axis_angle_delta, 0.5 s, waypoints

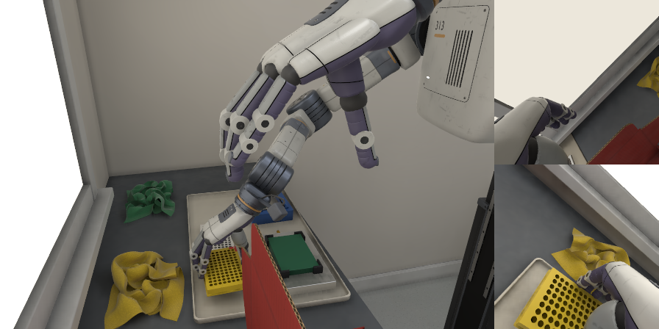R 565 77 56, 0 0 -100, 98 22 0, 77, tips 15 4 126, 21 96 127, 4 95 126, -13 96 122, -28 95 107. L 470 381 421, 0 0 -100, -100 0 0, 96, tips 15 12 123, 21 -106 124, 4 -106 125, -12 -107 122, -28 -104 102. Base. Camera 524 668 535, -2 -92 -39, -100 2 -1

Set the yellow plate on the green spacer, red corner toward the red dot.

right position: -2.2 -1.1 1.9; rotation: 0.00 0.00 1.00 26.1; gripper: 6.3; thumb: 0.0 2.1 0.0; index: 0.0 -1.0 0.2; middle: 0.0 -0.6 0.0; ring: 0.1 -0.4 0.1; little: 0.0 0.0 0.1
left position: -0.1 0.0 0.0
base: 0.0 -0.1 0.0
